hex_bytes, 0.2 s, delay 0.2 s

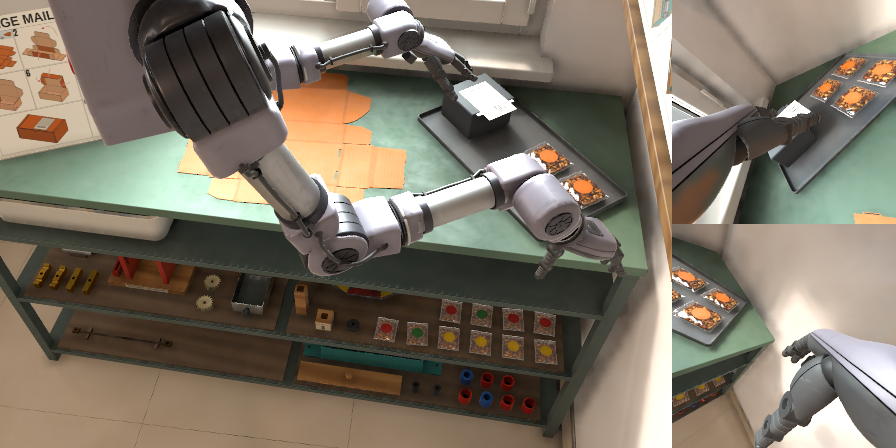R 382 925 702, 0 100 0, 95 0 32, 96, tips 15 -12 123, 26 105 124, 5 106 125, -16 106 122, -40 102 103. L 193 925 1179, 0 100 0, -95 0 -32, 58, tips 80 -63 99, 29 -135 106, 5 -138 115, -18 -128 113, -42 -111 97. Base. Camera 1866, -1 76 65, 100 2 0

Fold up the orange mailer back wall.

800800800800800800000800800800800800800800800800800800800800800800800800800800800800BBE7DD8248467F286886A8008E58A381387F87180182181A800800800
